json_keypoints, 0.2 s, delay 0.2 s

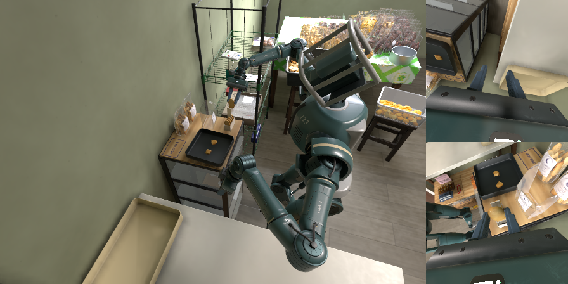R 468 -242 1042, 17 72 -67, 97 -23 0, 33. L 393 304 1048, 41 -4 -91, 9 100 0, 42. Base. Camera 237 780 1874, 23 -63 -74, -96 -26 -8
{"right": {"points": [447.0, -327.8, 1122.7, 442.2, -235.5, 1041.7, 493.8, -247.9, 1041.9]}, "left": {"points": [343.2, 309.1, 1157.0, 395.7, 335.3, 1047.8, 390.2, 273.5, 1047.9]}, "base": [0.0, 0.0, 0.000]}

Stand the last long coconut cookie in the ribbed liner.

{"right": {"points": [441.8, -325.3, 1097.6, 442.3, -233.9, 1015.7, 492.1, -248.6, 1015.9]}, "left": {"points": [343.5, 309.0, 1156.9, 395.9, 335.2, 1047.7, 390.4, 273.3, 1047.8]}}
